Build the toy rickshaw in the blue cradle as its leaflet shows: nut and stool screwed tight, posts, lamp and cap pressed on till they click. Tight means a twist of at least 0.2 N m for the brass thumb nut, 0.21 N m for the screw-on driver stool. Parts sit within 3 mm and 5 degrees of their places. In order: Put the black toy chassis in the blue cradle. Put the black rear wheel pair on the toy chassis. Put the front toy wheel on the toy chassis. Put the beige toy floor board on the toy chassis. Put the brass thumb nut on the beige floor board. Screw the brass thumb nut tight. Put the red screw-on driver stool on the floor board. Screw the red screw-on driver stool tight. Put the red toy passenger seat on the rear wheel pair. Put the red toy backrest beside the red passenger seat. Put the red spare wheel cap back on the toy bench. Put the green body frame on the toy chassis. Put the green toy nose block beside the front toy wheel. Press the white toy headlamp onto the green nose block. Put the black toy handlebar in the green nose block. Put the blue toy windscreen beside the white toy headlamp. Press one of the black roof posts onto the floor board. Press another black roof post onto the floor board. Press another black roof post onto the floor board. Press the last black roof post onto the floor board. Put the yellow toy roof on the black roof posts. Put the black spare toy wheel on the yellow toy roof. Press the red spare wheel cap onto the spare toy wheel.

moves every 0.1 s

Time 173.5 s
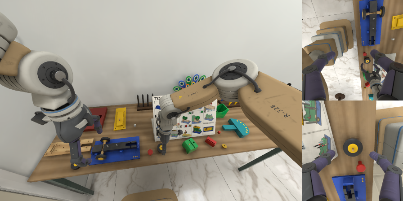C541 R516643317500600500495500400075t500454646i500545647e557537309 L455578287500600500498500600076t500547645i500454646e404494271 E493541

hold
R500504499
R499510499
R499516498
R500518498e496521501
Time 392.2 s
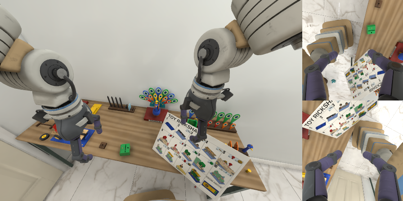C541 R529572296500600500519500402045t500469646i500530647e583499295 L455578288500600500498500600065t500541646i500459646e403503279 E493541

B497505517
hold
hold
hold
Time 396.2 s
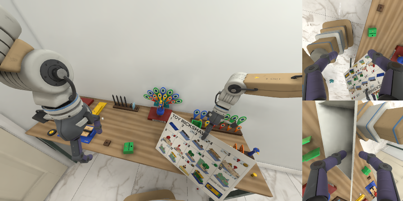C542 R570625318469589467439455434026t500479646i500522647e611534296 L455578288500600500498500600065t500541646i500459646e402503279 E493541

Rt500505500i500494500
hold
Ri500494499
Rt500505500i500494499
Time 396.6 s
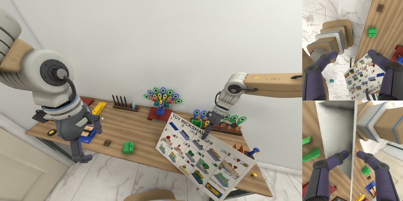C542 R570625318469589467439455434016t500484646i500516647e611534296 L455578288500600500498500600065t500541646i500459646e402503279 E493541

Ri500494500
Rt500504500
Rt500505500i500495500
Ri500495500
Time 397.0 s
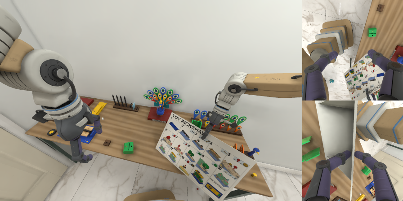C542 R570625318469589467439455434005t500489646i500511647e611534296 L455578288500600500498500600065t500541646i500459646e402503279 E493541

Rt500505500i500499500
Rt500505500
Rt500502499i500494497
Rt500513492i500475487
Rt500524484i500460473
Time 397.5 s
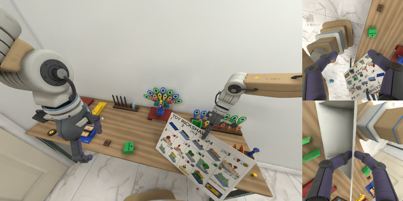C542 R570625318470589467439455434000t500493645i500508646e611534296 L455578288500600500498500600065t500541646i500459646e402503279 E493541

Rt500530479i500456465
R499498499i500457466
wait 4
R498497499
hold
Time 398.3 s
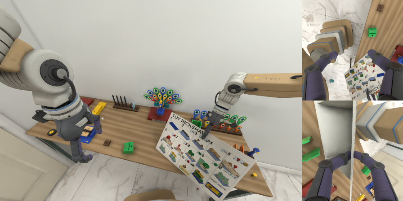C542 R569625318469589467439455434000t500494645i500507646e610534296 L455578288500600500498500600065t500541646i500459646e402503278 E493541

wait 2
R499497498
R499496498
R499494499
R499494499
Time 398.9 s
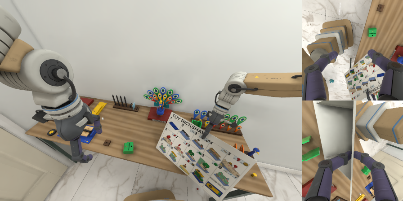C542 R569624318469589467439455434000t500494645i500507646e610534296 L455578288500600500498500600065t500541646i500459646e402503278 E493541

R499494499
R499495498
R499495499
hold
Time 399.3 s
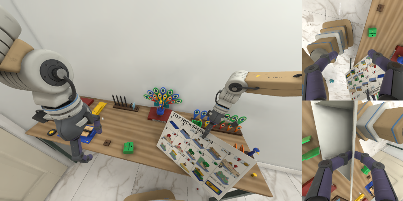C542 R569623318470589467439455434000t500494645i500507646e611533295 L455578288500600500498500600065t500541646i500459646e402503278 E493541

hold
R499498498
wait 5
R499499498
hold
hold
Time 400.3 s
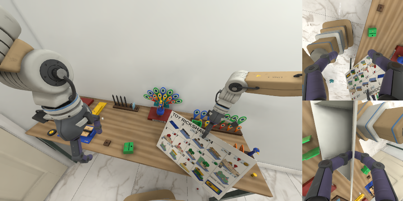C542 R569623318469589467439455434000t500494644i500507646e611533295 L455578288500600500498500600065t500541646i500459646e402503278 E493541

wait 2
R499497498499500500500
R499496499498500501500
R499496499498501502500
R499496499498501502500
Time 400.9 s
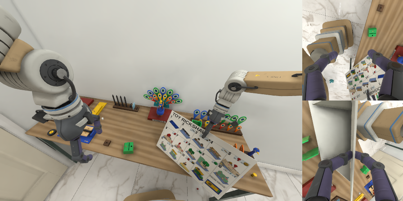C542 R569623318468588466440453436000t500494644i500507646e610533296 L455578288500600500498500600065t500541646i500459646e402503278 E493541

R500496499498500502500
hold
R499496499499500500500
R499497498
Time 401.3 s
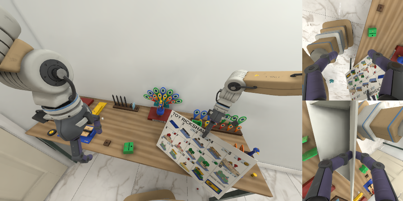C542 R569622318466587464440451437000t500494644i500507646e609533296 L455578288500600500498500600065t500541646i500459646e402503278 E493541

hold
hold
R499494498
R499491498
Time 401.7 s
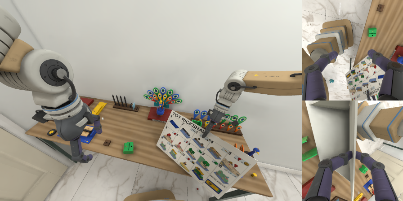C542 R569622318467587464440451437000t500494644i500507646e609533296 L455578288500600500498500600065t500541646i500459646e402503278 E493541

R499490499
R499491499
hold
R499496498
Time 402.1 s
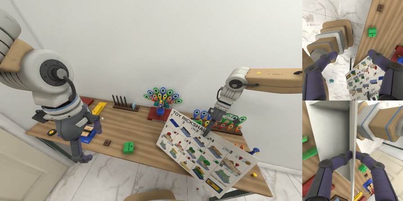C542 R569619318466587464440451437000t500494644i500507646e610532296 L455578288500600500498500600065t500541646i500459646e402503278 E493541

hold
hold
B500501501
B503508500
B509521500
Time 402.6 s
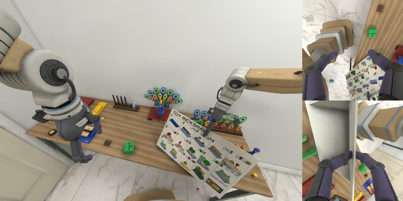C542 R569619318466587464440450437000t500494644i500507646e609532296 L454577288500600500498500600065t500541646i500459646e401503279 E493541

B515535500
B520546500
R495497500500500500500 B523553499
B523555499
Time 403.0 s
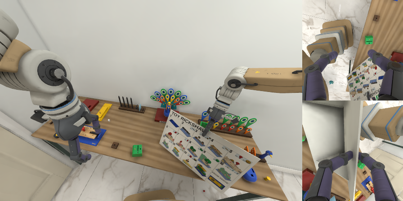C542 R568619318467587464440451437000t500495644i500507646e609532296 L453578288500600500498500600065t500541646i500459646e401503278 E493541

B521552500
B518544500
B514531500
B507516501
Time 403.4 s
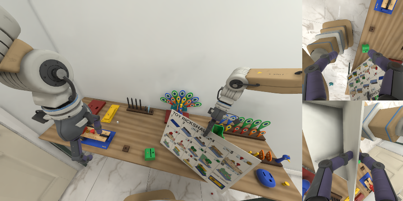C542 R570619318467587464440451437000t500495644i500507646e612532295 L455578288500600500498500600065t500541646i500459646e404503278 E493541

B504505506
B504499518
B508497533
B511497546
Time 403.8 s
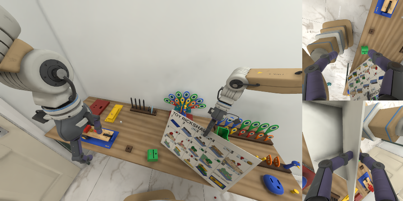C541 R569619318466587464441450437000t500495644i500507646e609532297 L454577288500600500498500600065t500541646i500459646e401503279 E493541

R496498501 B515496558
B517495568
B519495576
B519496577
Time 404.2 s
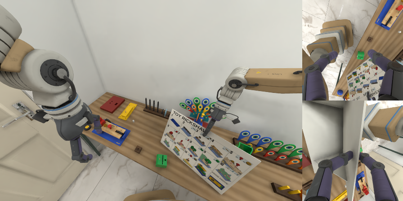C542 R569619318466587463440450437000t500495644i500507646e610532296 L454578288500600500498500600065t500541646i500459646e402503278 E493541

B519496576
B518495572
Rt500527481i500457465 B517496565
B514497552
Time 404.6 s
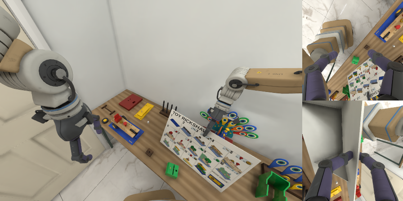C542 R569619318466587463440450437000t500495644i500507646e610532295 L454578288500600500498500600065t500541646i500459646e402503278 E493541

B510497540
B506498524
hold
hold
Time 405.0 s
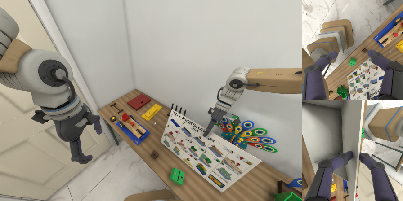C542 R569619318466587464441450437000t500495644i500507646e610532295 L455577287500600500498500600065t500541646i500459646e402503278 E493541

hold
hold
hold
R498497498
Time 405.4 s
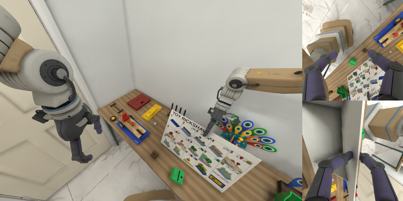C542 R569619318466587464440450437000t500495644i500507646e610532296 L455578288500600500498500600065t500541646i500459646e402503278 E493541

R498496497
R497496495
R495496494
R495496494
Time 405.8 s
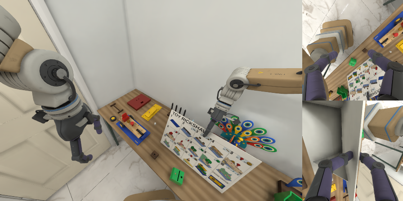C542 R568618317466587464440450437000t500495644i500507646e611532295 L455578288500600500498500600065t500541646i500459646e402503278 E493541

R495496495
R495497494
R495497494
R495498494
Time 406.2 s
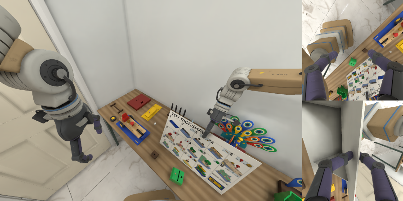C542 R567618315466587464440451437000t500495644i500507646e612532294 L455578288500600500498500600065t500541646i500459646e402503278 E493541

R495497494
R495498494
R495498494
R495498494
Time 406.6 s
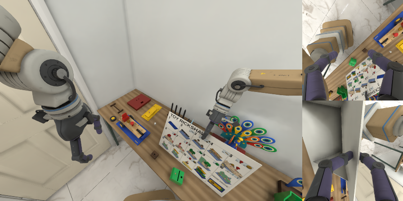C542 R565618313466587464440450437000t500495644i500507646e612532294 L455578288500600500498500600065t500541646i500459646e402503278 E493541

R495497494t500527482i500456464
R495498494
R495498494
R495499494
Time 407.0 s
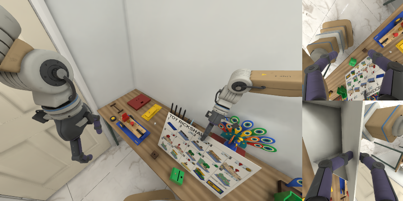C542 R563618311466587464440450437000t500495644i500507646e613532293 L455578288500600500498500600065t500541646i500459646e402503278 E493541

R496499495
R498501497
R500501499
R502501501
